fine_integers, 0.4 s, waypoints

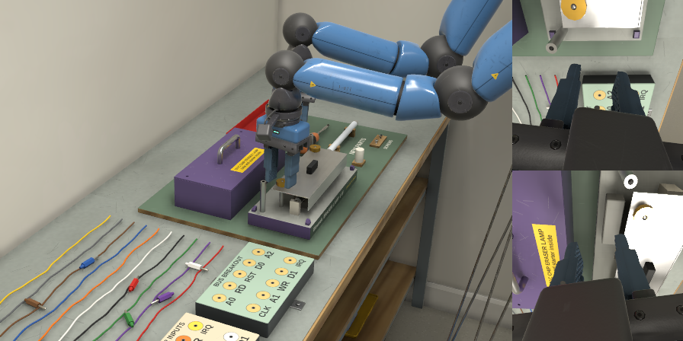R 553 -206 148, 5 8 -100, -97 26 -3, 36. L 603 30 147, 0 0 -100, -76 65 0, 36. Base. Camera 788 1435 873, -9 -89 -45, -100 8 2
55266,-20640,14803,-18610,24241,449,3633,60309,2986,14737,-13107,28525,66,3565,0,0,0

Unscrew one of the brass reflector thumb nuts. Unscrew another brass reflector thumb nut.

50917,-20346,14357,-7554,30370,249,3632,59371,-2215,14333,-224,31443,84,3564,0,-9,-3
